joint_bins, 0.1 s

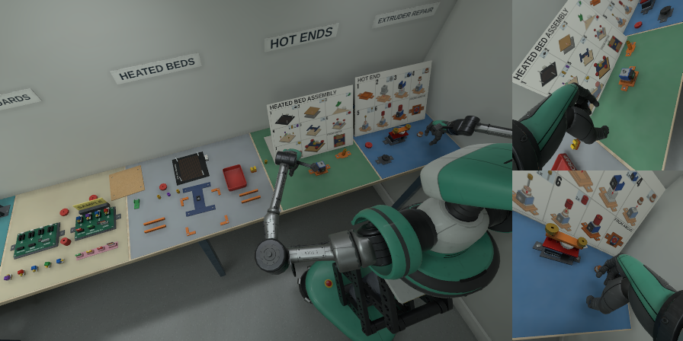R joints 16 104 -30 119 58 -44 63, 445 -429 84, 0 1 -100, 95 -32 0, 27, tips 15 18 124, 15 76 125, 6 44 74, -10 40 66, -21 39 59. L joints 38 73 -30 116 83 -63 -7, 470 266 131, 0 0 -100, -77 63 0, 28, tips 15 -17 124, 15 -77 125, 7 -43 75, -10 -40 66, -21 -40 59. Torso joints 275. Base. Camera -86 590 1061, 54 -15 -83, -31 -95 -3

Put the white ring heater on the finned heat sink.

135 100 138 112 118 107 115 72 128 128 128 128 128 128 128 128 128 128 128 128 128 128 128 128 128 128 128 128 128 128 76 128 128 128 128 128 128 128 128 128 128 128 128 128 128 128 128 128 128 128
